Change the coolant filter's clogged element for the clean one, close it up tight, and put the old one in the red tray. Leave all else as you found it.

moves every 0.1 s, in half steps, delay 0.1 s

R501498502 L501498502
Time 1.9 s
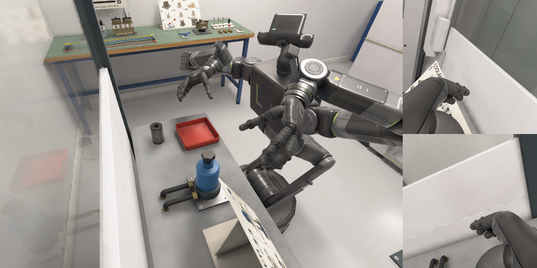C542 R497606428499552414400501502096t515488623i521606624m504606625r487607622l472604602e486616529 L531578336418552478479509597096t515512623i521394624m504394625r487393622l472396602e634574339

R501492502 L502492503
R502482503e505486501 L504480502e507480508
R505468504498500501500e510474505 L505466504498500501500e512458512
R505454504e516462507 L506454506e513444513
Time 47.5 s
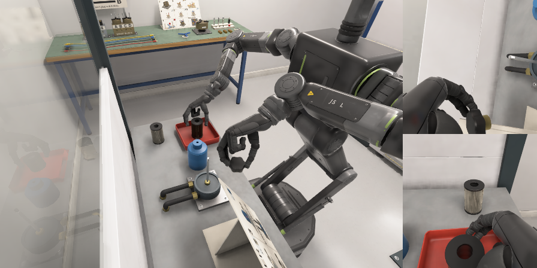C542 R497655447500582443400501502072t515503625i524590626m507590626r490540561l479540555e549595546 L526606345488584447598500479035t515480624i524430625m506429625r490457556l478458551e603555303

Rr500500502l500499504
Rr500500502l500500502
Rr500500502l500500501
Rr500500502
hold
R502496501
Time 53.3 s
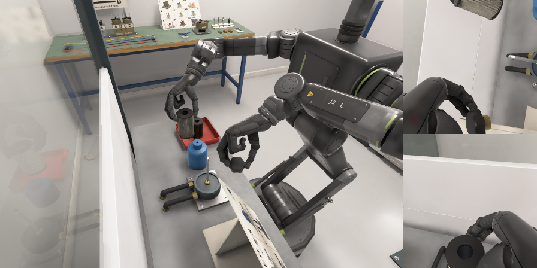C542 R492604388520580444405501468049t515513625i524578625m506577626r490543556l478542551e516588499 L526606345488584447598500479035t515480624i524430625m506429625r490457556l478458551e603555303

R563500422498482499500
R559500427500482500500
R549500440500486500500
R536500459498490499500 Lt502468490
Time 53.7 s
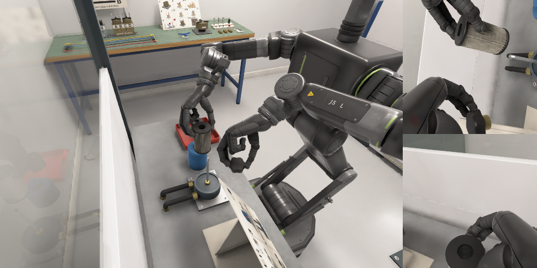C542 R505604373527580447410501457049t515513625i524578625m506577626r490543556l478542551e515588486 L526606345488584447598500479035t515480624i524430625m506429625r490457556l478458551e603555303

R519498479498494499500t500517497
R509498492
hold
hold
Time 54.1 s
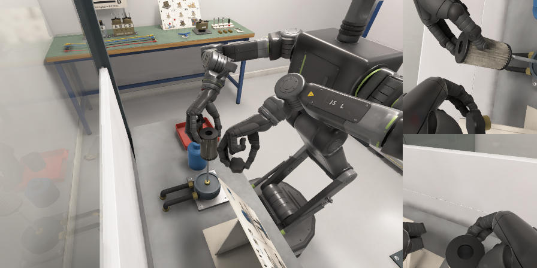C542 R508604369529580447411501454049t514513624i524578625m506578626r490543556l478542551e514589483 L526606345488584447598500479035t514480624i524430625m506429625r490457556l478458551e603555303

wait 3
R503498505
R502498507
hold
hold
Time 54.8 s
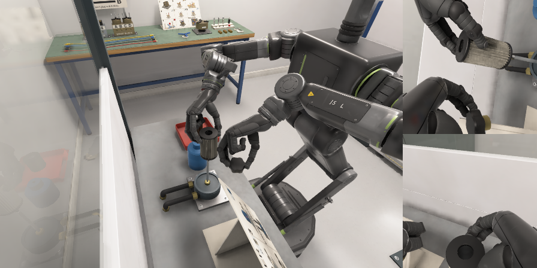C542 R507604370529580447411501454049t514513624i524578625m506578626r490543556l478542551e515589484 L526606345488584447598500479035t514480624i524430625m506429625r490457556l478458551e603555303

hold
R502512501503500503500
R503530499504500506500
R503552499503500505500
R502568501
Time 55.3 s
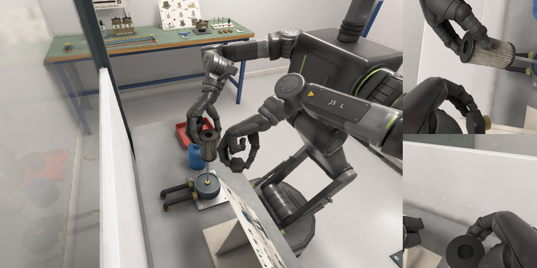C542 R507609370527582449411500454049t514513624i524578625m506578626r490543556l478542551e515591483 L526606345488584447598500479035t514480624i524430625m506429625r490457556l478458551e603555303

R501582503
R501590504
R503590505
R503584503
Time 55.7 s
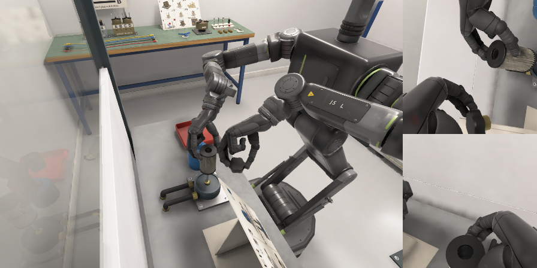C542 R507628370526582449411500454049t514513624i524578625m506578626r490543556l478542551e518601485 L526606345488584447598500479035t514480624i524430625m506429625r490457556l478458551e603555303

R501564503
R502542501
R501526503
R501520503
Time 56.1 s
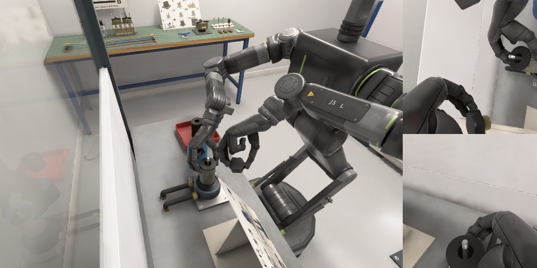C542 R508640370526582449411500454049t514513624i524578625m506578626r490543556l478542551e520607485 L526606345488584447598500479035t514480624i524430625m506429625r490457556l478458551e603555303

R501518503 Lt504468490
R502516501
R501508503t502517498
hold
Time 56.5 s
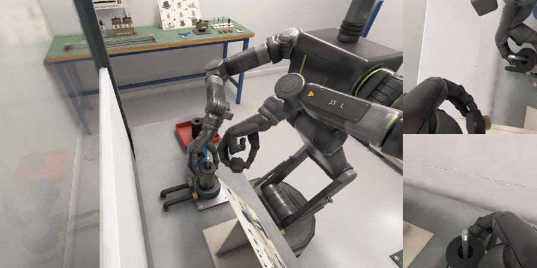C542 R508644370526582448411499454049t515513624i524577625m506577625r490543556l478542551e521609485 L526606345488584447598500479035t514480624i524430625m506429625r490457556l478458551e603555303

hold
hold
R501498503500500500500
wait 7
Rt500512499i499494499m500495499
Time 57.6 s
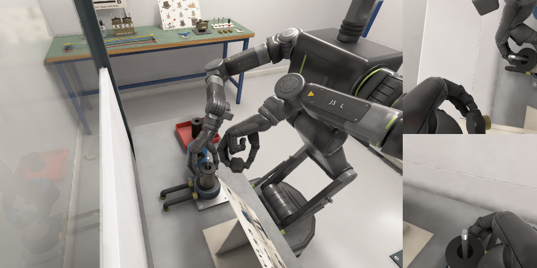C542 R507644370526582448411499454052t515511624i524579626m506578626r490543556l478542551e521609486 L526606345488584447598500479035t514480624i524430625m506429625r490457556l478458551e603555303

Rt500504500i500498500m500498500
Rt500499500i500501500m500501500
Rt500499500i500501500m500501500
Rt500498500i500502500m500502500
Rt500498500i500502500m500503500
Rt500495500i500507500m500507500r500499502l500499501
Ri500507500m500508500r500498504l500498504
Rm500505500r500497505l500499503
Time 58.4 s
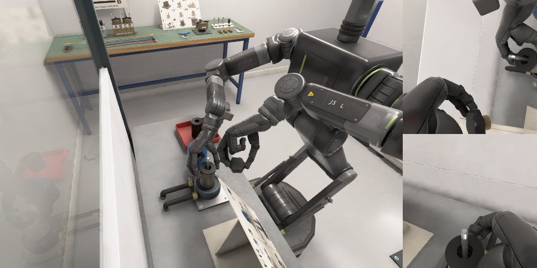C542 R508644370526582448411500454063t515507624i524585626m506585626r490542558l478541552e521609486 L526606345488584447598500479035t514480624i524430625m506429625r490457556l478458551e603555303

Rt500499500r500499506l501499505
R501494503
R497486510r500500504l500500503
R491472520l500500502
